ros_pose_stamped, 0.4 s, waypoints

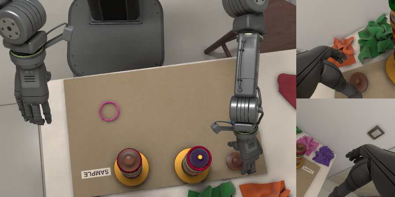R 563 -80 469, 0 0 -100, 100 0 0, 81, tips 13 -10 103, 18 89 104, 3 90 105, -11 90 102, -24 88 86. L 651 392 93, 6 -11 -99, -91 -42 -1, 77, tips 13 5 105, 20 -84 105, 5 -84 105, -8 -34 55, -17 -33 50. Camera 802 122 1370, -25 1 -97, 2 100 1
right_pose: {position: {x: 0.5628, y: -0.0799, z: 0.4685}, orientation: {x: 0.707, y: 0.707, z: -0.001, w: 0.000}}
right_gripper: {position: 0.0806}
right_thumb: {thumb_x: 0.0125, thumb_y: -0.0103, thumb_z: 0.1033}
right_index: {index_x: 0.0178, index_y: 0.0890, index_z: 0.1043}
right_middle: {middle_x: 0.0033, middle_y: 0.0896, middle_z: 0.1053}
right_ring: {ring_x: -0.0106, ring_y: 0.0899, ring_z: 0.1022}
right_little: {little_x: -0.0237, little_y: 0.0878, little_z: 0.0858}
left_pose: {position: {x: 0.6514, y: 0.3917, z: 0.0934}, orientation: {x: 0.842, y: -0.536, z: 0.054, w: 0.028}}
left_gripper: {position: 0.0767}
left_thumb: {thumb_x: 0.0130, thumb_y: 0.0052, thumb_z: 0.1049}
left_index: {index_x: 0.0202, index_y: -0.0843, index_z: 0.1050}
left_middle: {middle_x: 0.0050, middle_y: -0.0840, middle_z: 0.1051}
left_ring: {ring_x: -0.0080, ring_y: -0.0343, ring_z: 0.0550}
left_little: {little_x: -0.0175, little_y: -0.0332, little_z: 0.0504}

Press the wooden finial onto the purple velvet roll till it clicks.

right_pose: {position: {x: 0.5630, y: -0.0800, z: 0.4684}, orientation: {x: 0.707, y: 0.707, z: -0.001, w: 0.000}}
left_pose: {position: {x: 0.6542, y: 0.4006, z: 0.0753}, orientation: {x: 0.842, y: -0.539, z: 0.032, w: 0.016}}
left_thumb: {thumb_x: 0.0132, thumb_y: 0.0043, thumb_z: 0.1049}
left_index: {index_x: 0.0203, index_y: -0.0836, index_z: 0.1058}
left_middle: {middle_x: 0.0051, middle_y: -0.0845, middle_z: 0.1059}
left_ring: {ring_x: -0.0080, ring_y: -0.0343, ring_z: 0.0551}
left_little: {little_x: -0.0173, little_y: -0.0332, little_z: 0.0504}
